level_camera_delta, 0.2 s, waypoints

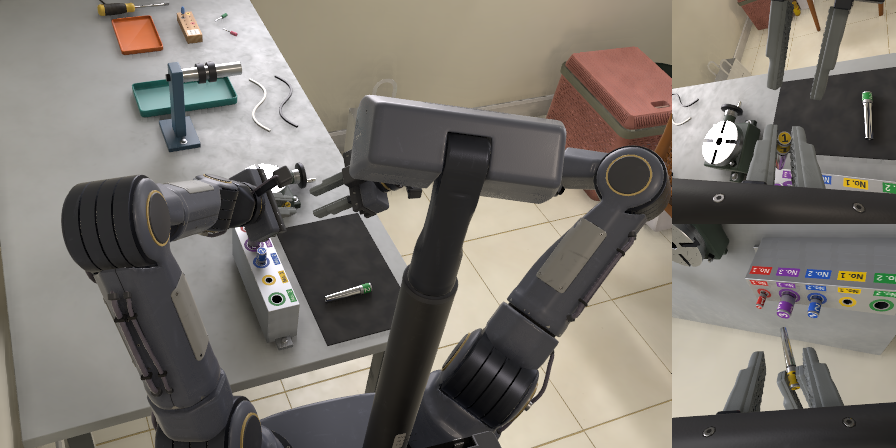R 55 892 957, -77 64 8, 19 34 -92, 32. L -3 890 936, 49 59 64, 41 49 -77, 11. Camera 1120, 7 70 71, 100 -9 0

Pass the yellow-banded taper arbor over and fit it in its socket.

R514514498460526503500 L490505477481487479489
